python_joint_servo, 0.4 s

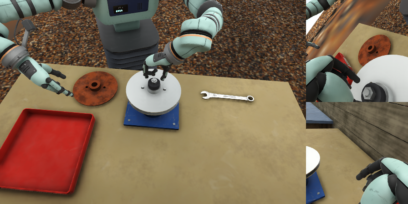R joints 56 88 -26 100 131 -70 44, 539 -290 236, -12 52 -85, 98 21 0, 43, tips 12 1 104, 13 78 105, 5 37 62. L joints 97 25 -46 56 145 -116 -25, 556 -23 204, 0 0 -100, 46 89 0, 25, tips 13 -13 104, 13 -65 105, 6 -37 62. Torso joints 176. Base. Camera 926 -161 638, -52 20 -83, 31 95 3
right.servo_j([0.981, 1.529, -0.456, 1.749, 2.282, -1.224, 0.763])
right.gripper.move(0.043)
right.move_thumb(0.012, 0.001, 0.104)
right.move_index(0.013, 0.078, 0.105)
right.move_middle(0.005, 0.037, 0.062)
left.servo_j([1.689, 0.438, -0.806, 0.974, 2.534, -2.025, -0.440])
left.gripper.move(0.025)
left.move_thumb(0.013, -0.013, 0.104)
left.move_index(0.013, -0.065, 0.105)
left.move_middle(0.006, -0.037, 0.062)
torso.move(0.176)
base.move(0.000, 0.000, 0.000)

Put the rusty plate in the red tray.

right.gripper.move(0.044)
left.servo_j([1.713, 0.438, -0.806, 0.957, 2.556, -2.044, -0.426])
left.gripper.move(0.026)
left.move_index(0.013, -0.066, 0.105)
left.move_middle(0.006, -0.037, 0.063)
